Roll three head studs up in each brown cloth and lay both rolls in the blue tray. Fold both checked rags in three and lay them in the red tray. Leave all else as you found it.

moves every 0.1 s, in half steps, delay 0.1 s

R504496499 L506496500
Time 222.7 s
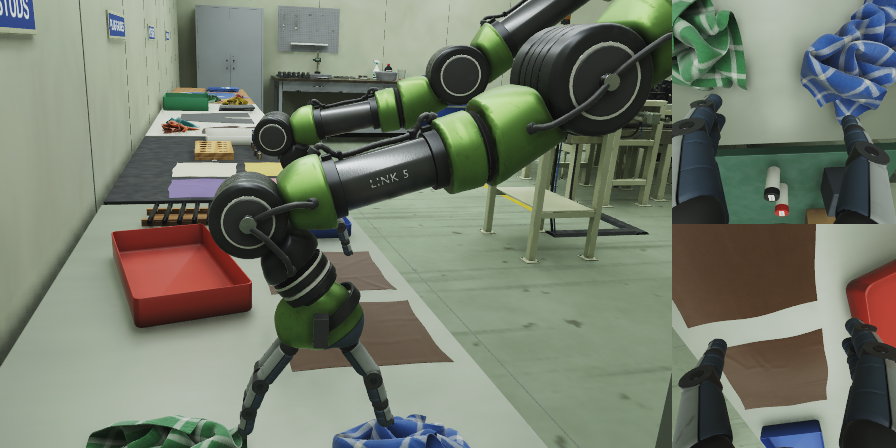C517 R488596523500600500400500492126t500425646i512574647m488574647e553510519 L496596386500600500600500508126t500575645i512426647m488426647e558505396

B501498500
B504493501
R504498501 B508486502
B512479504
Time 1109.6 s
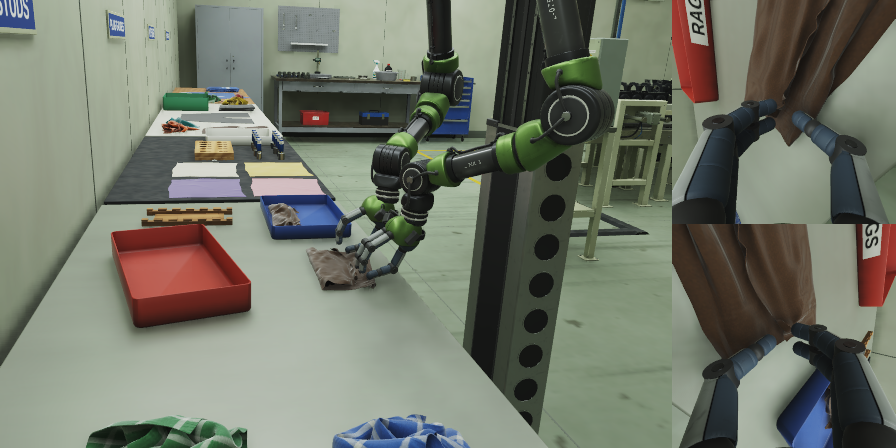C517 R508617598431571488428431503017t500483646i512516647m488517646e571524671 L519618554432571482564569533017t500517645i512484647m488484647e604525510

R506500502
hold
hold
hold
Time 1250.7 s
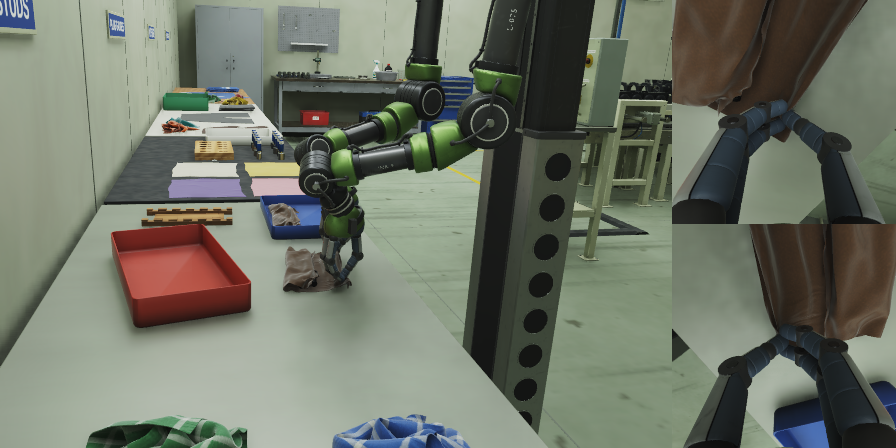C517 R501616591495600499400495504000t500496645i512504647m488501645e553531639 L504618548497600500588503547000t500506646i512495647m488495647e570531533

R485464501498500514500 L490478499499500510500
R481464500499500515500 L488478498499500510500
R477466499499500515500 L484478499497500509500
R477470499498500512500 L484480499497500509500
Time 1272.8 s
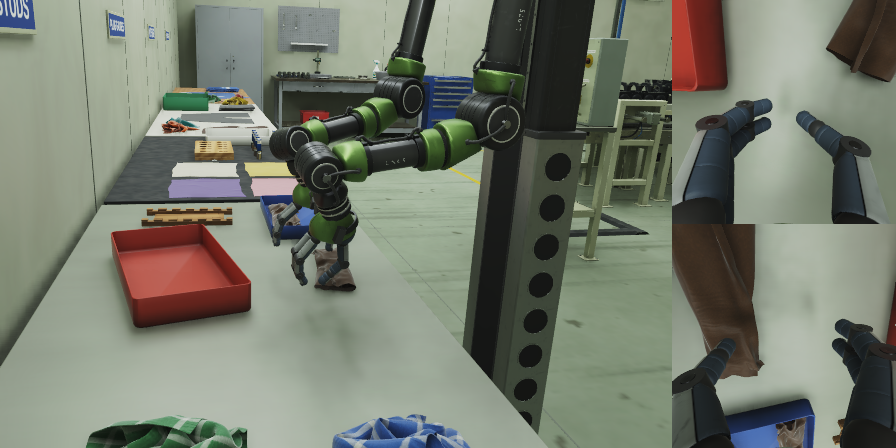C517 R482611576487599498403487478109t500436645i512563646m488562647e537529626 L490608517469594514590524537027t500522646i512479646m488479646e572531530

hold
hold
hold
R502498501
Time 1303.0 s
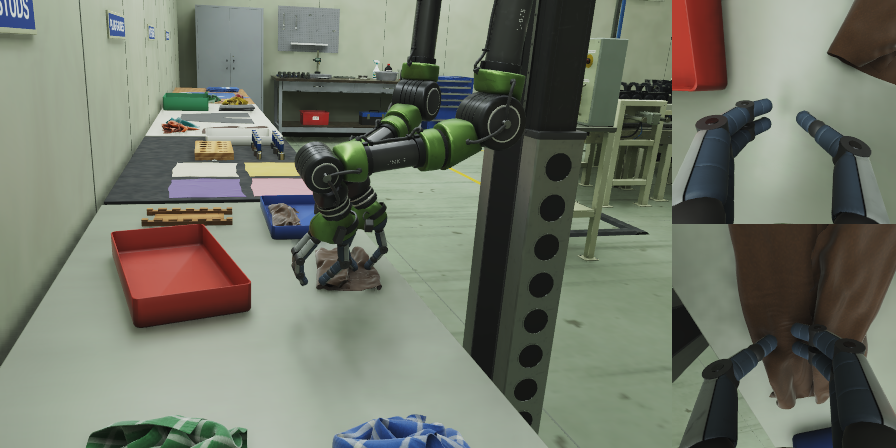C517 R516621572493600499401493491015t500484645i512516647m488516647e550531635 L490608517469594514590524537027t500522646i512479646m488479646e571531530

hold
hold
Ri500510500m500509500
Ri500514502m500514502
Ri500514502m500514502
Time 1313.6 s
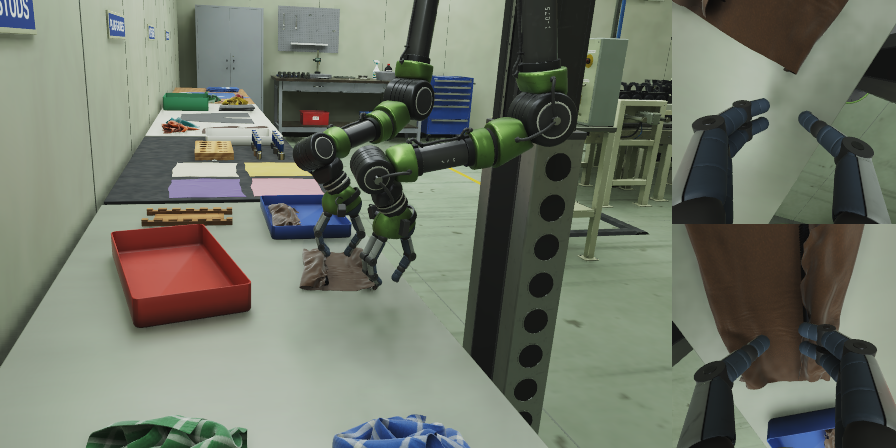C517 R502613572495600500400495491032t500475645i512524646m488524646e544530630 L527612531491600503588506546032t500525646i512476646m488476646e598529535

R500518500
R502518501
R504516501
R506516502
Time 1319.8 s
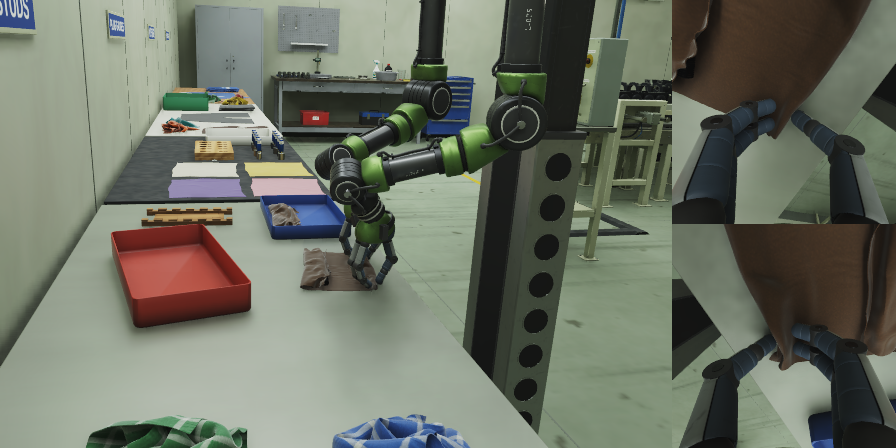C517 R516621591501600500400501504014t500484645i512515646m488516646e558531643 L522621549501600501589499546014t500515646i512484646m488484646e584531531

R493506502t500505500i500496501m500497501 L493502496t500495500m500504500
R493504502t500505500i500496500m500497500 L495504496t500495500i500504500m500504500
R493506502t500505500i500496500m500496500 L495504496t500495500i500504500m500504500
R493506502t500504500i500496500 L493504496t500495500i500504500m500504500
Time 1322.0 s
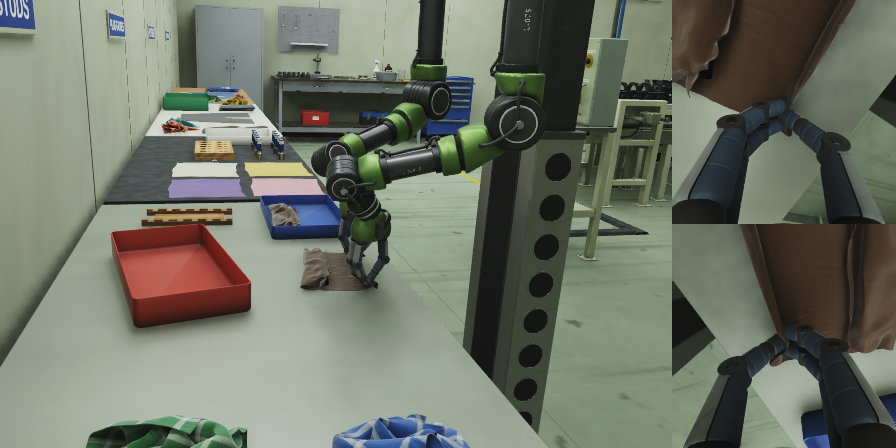C517 R514619591499600499400499504000t500494646i512505648m488505647e558531643 L519619548498600501589501545000t500506646i512494647m488494647e584531531

R496468501496498511500 L494470500500504513500
R491468501496498513500 L490468499499504516500
R487464500496498518500 L485464499496506518500
R483462501496498520500 L482462498496506520500
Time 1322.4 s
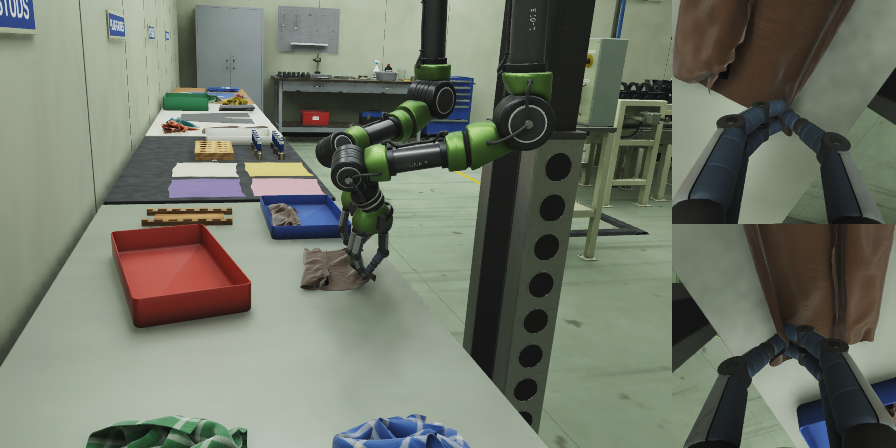C517 R512614591491600496400492503000t500494646i512505648m488505647e562531647 L517614547490599500590509543000t500506646i512494647m488494647e589531531

R481462500495498522500 L479462499495508522500
R477464501495498522500 L477464501495508522500
R470466501496498520500 L471466499496508520500
R465468499496498520500 L466468499496508520500
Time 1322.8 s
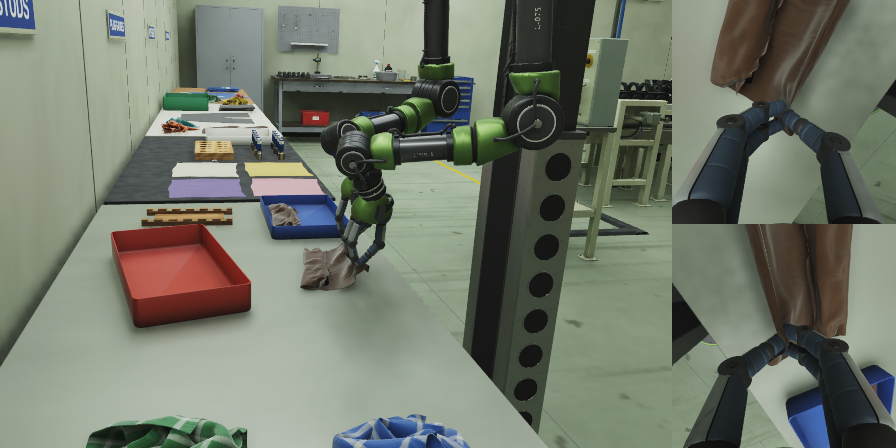C517 R508608591481598493402481502000t500494646i512505648m488505647e565530650 L513608547479598498590520539000t500506646i512494647m488494647e592530530

R458470499496496518500 L461468498496508518500
R456472498498496518500 L456470498496508518500
R454476499498496518500 L454474498498508518500
R454478498498498518500 L454480498496508518500
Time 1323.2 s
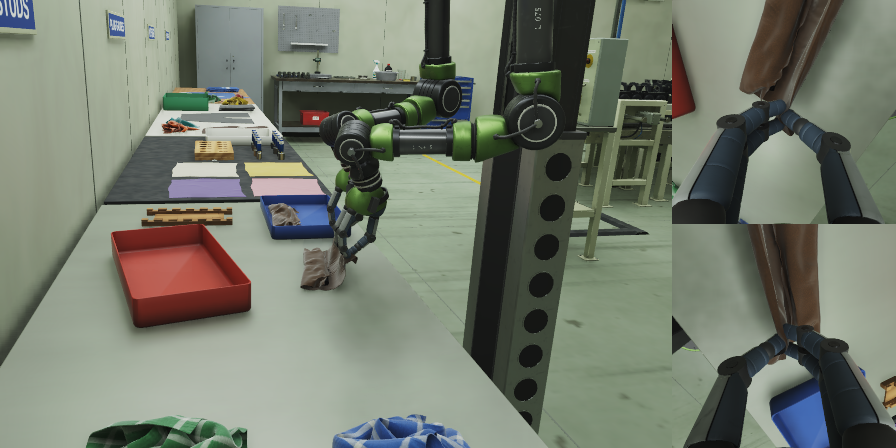C517 R502604590473596491404473501000t500494646i512505648m488505647e566530650 L507604547471596498589528535000t500506646i512494647m488494647e592530530

R456486498496498518500 L457486496496508518500
R461492498496498518500 L459492497496508518500
R462498500498496520500 L463498498498508520500
R465502499498496520500 L465502499498508520500
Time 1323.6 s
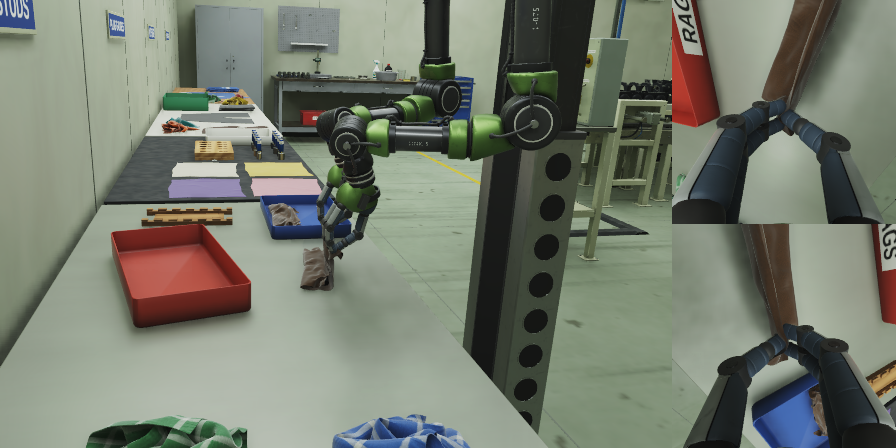C517 R495602590464593489407464501000t500494646i512505648m488505647e565530649 L500602547462593498588537531000t500506646i512494647m488494647e590530530

R466506499498496520500 L466506499498508520500
R468510500498496520500 L467510498496508520500
R468514500498496520500 L469514498496508520500
R470518501496496518500 L471516499496508518500
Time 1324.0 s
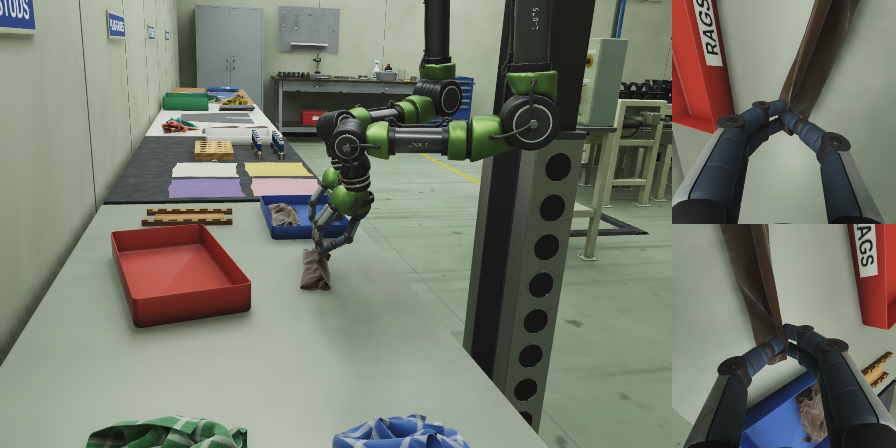C517 R489603589454588487411454499000t500494646i512505647m488505647e565530649 L494603546452588498585546527000t500506646i512494647m488494647e590530530

R475518500497498516500 L475518498497508516500
R481516500498498514500 L482516498498506514500
R488510498 L488512498
hold
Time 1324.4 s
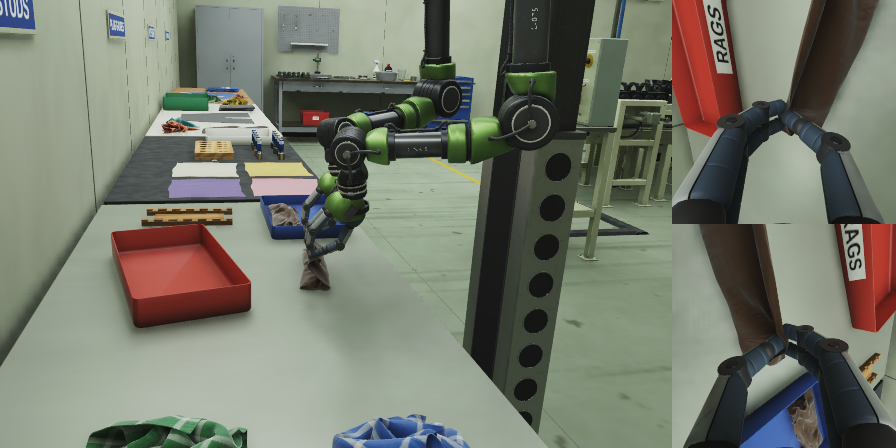C517 R485606589447584485416446499000t500494646i512505647m488505647e566530649 L490605546445583499581554522000t500505646i512494647m488494647e589530530

R500502500
hold
hold
R499502502499500504500 L500502500499502504500
R497506501499500508500 L498506499499504508500
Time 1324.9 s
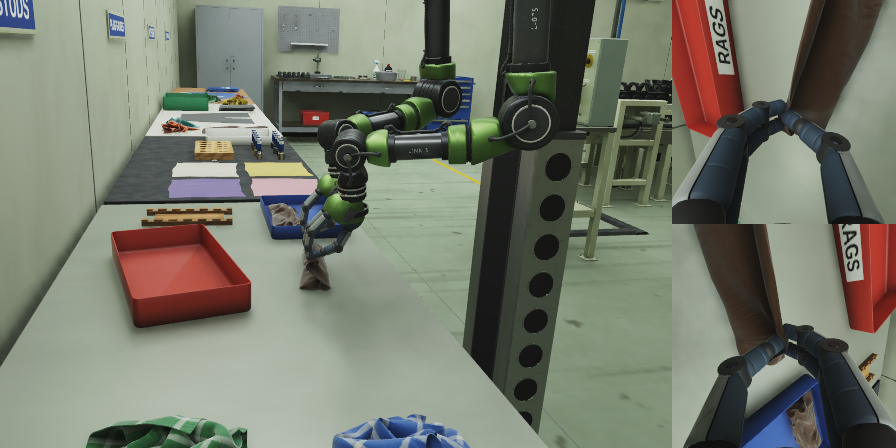C517 R484606589446583485416445498000t500494646i512505647m488505647e566530649 L489606546444583499580555522000t500505646i512494647m488494647e589530530

R495512503498498514500 L496512501499506515500
R493516502498498520500 L494516500498508518500
R491518501497496522500 L494518500497508522500
R494520500496496524500 L496520501497508522500
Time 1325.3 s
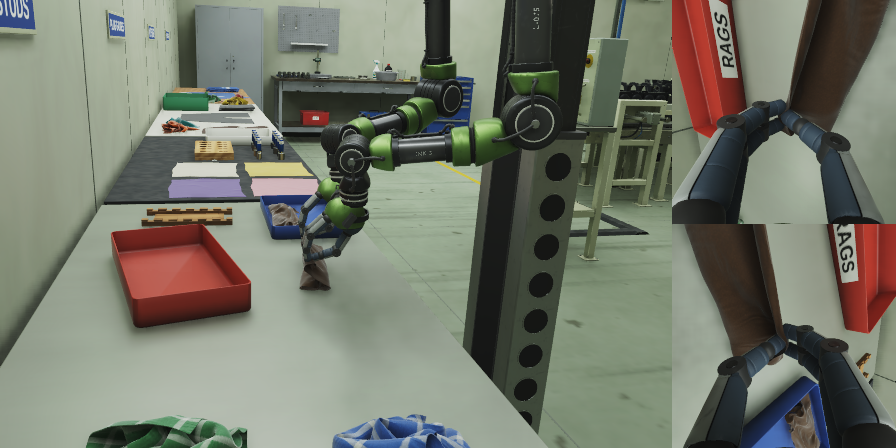C517 R483608589440579484420439498000t500494646i512505647m488505647e566530650 L488608546438579500577561519000t500505646i512494647m488494647e591530530

R496520501496496524500 L498522499496508524500
R497520501496496524500 L498520499496508524500
R497518501499496523500 L498520499497508522500
R499518502499496523500 L498518499497508522500
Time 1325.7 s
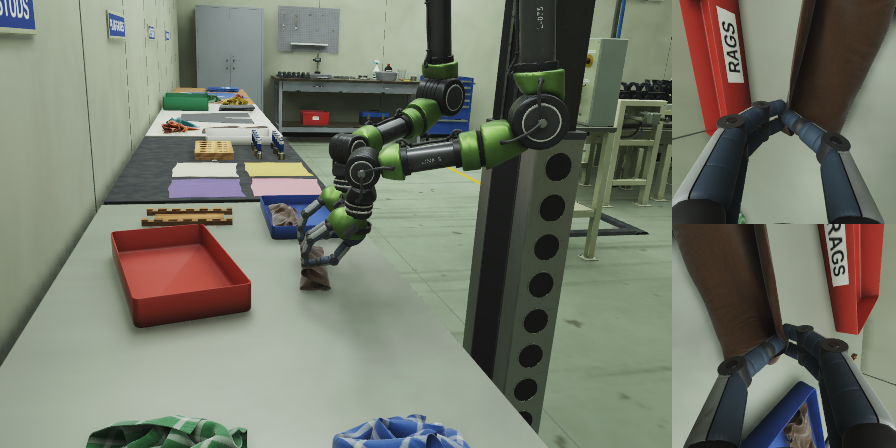C517 R482611589430569481430429498000t500494646i512505647m488505647e568529653 L487611546428569502569571514000t500505646i512494647m488494647e595530529

R500516500498498518500 L500516500498506518500
R502512501497498516500 L502512501499506516500
hold
R502504501 L502504501
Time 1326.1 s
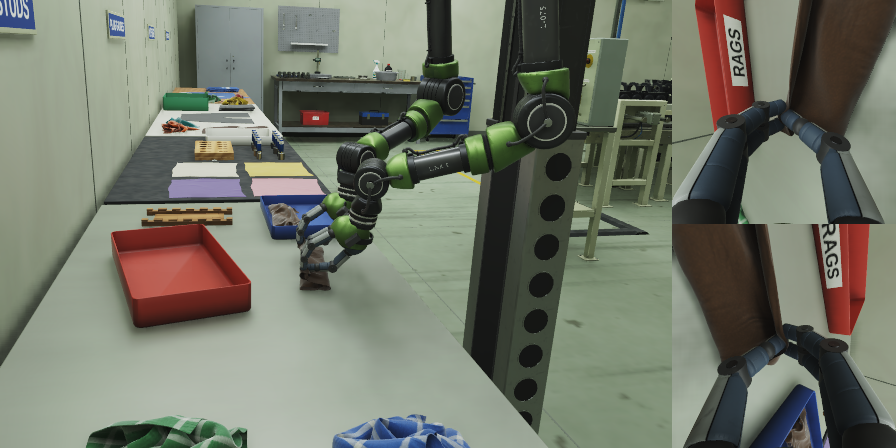C517 R482613589425563479436423498000t500494646i512505647m488505647e569529654 L487613546422563504562577512000t500505646i512494647m488494647e596529529

hold
hold
hold
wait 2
R500500500 L500500500
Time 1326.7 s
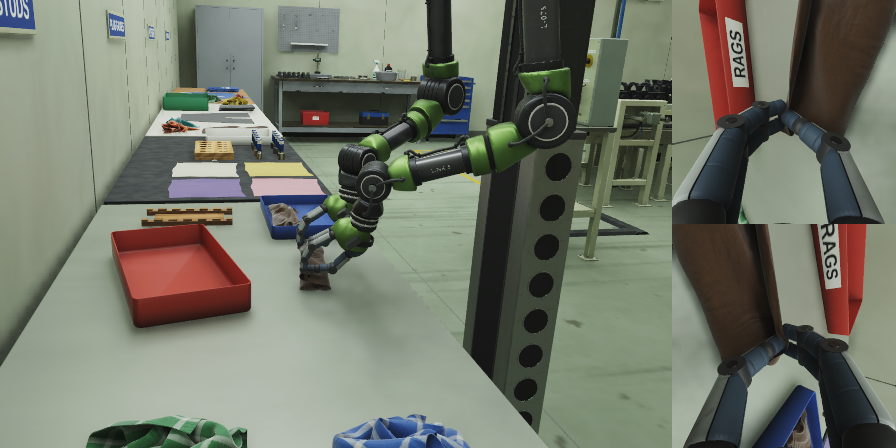C517 R481614589424562479437422498000t500494646i512505647m488505647e569529654 L487614546422562504562578511000t500505646i512494647m488494647e597529529

R498504499 L500504500
R497506501 L500506500
R496506501 L500506500
L500504500
R500502500
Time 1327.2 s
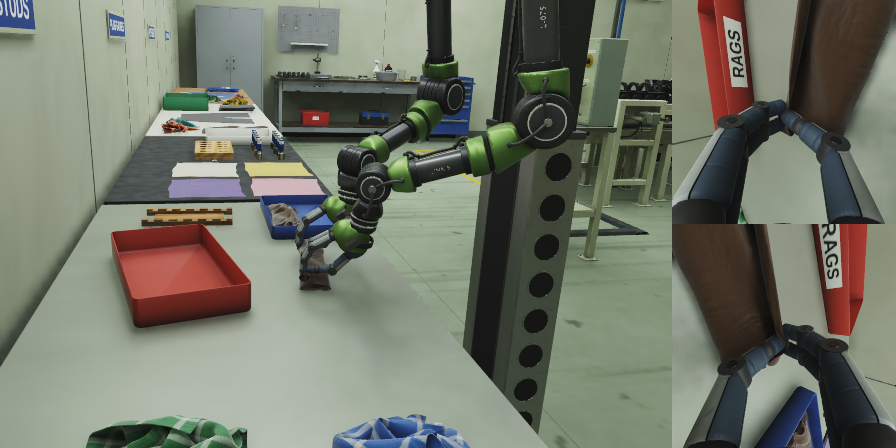C517 R481615589424562479437422498000t500494646i512505647m488505647e568529654 L486615546422562504562578511000t500505646i512494647m488494647e596529529

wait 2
R502500501
R502502501 L500502500
R500504500
R500504500 L500504500
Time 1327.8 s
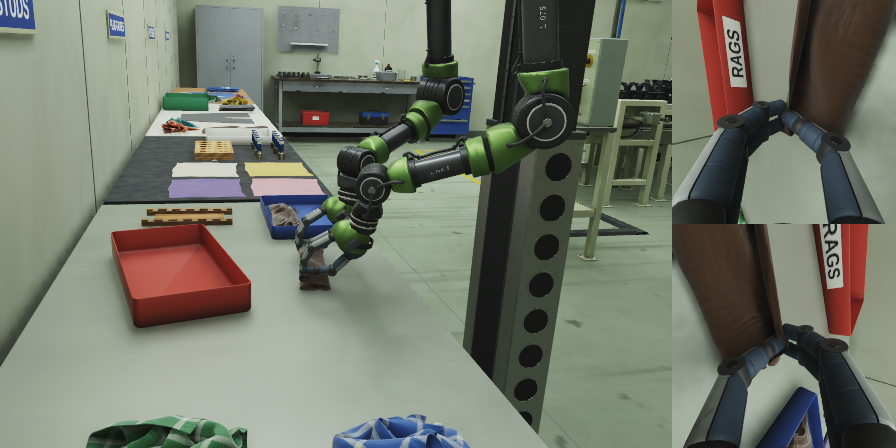C517 R481615589424562479437422498000t500494646i512505647m488505647e568529654 L486615546422562504562578511000t500505646i512494647m488494647e596529529

R500504500 L502504501
R502506501 L502504501
L502504501
R502506501
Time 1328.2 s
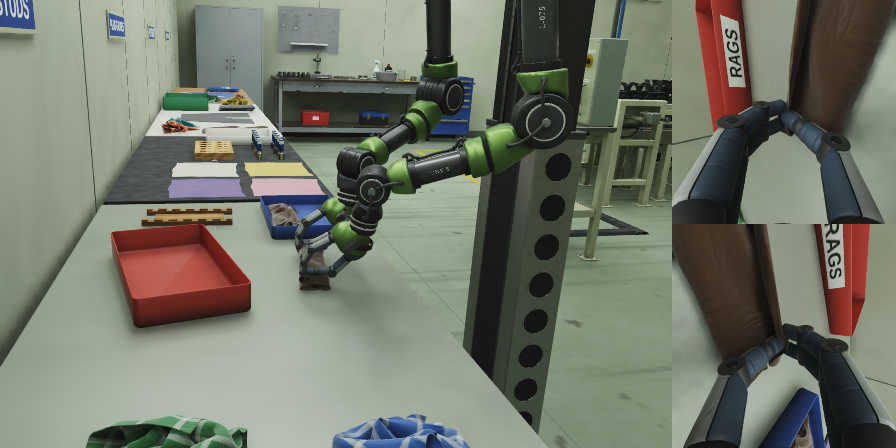C517 R481616589424562479437422498000t500494646i512505647m488505647e568529653 L486616546422562504562578511000t500505646i512494647m488494647e595530529

L502504501
R501506498 L502504501
L502504501
hold
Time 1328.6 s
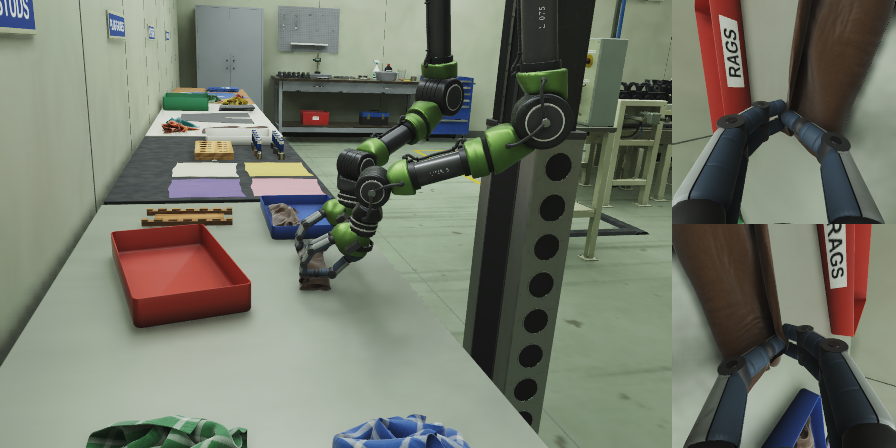C517 R481617589424562479437422498000t500494646i512505647m488505647e568529653 L486616546422562504562578511000t500505646i512494647m488494647e595530529

R502502501
hold
hold
hold
R504500501 L504502501
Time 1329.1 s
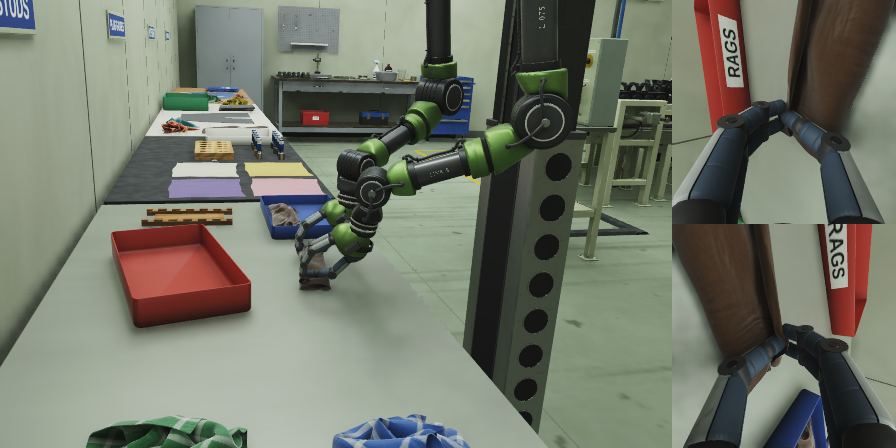C517 R481617589424562479437422498000t500495646i512505647m488505647e567529653 L486617546422562504562578511000t500505646i512494647m488494647e595530529

R508502501 L508504503
R512502502 L512504502
R516502501 L516504503
R516502503 L516504501
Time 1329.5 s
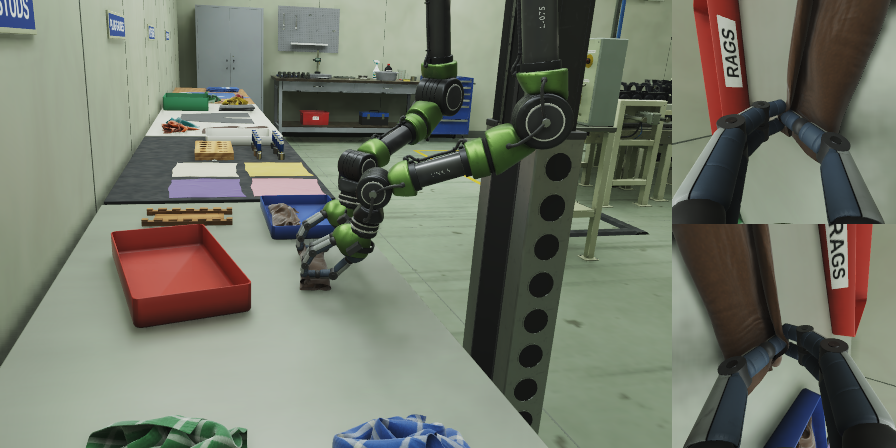C517 R482617589424562479437422498000t500495646i512505647m488505647e568529653 L487617546422562504562578511000t500505646i512494647m488494647e595529529

R518504504 L518504502
R516504503 L516502501
R516504503 L518502502
R518502504 L516502501
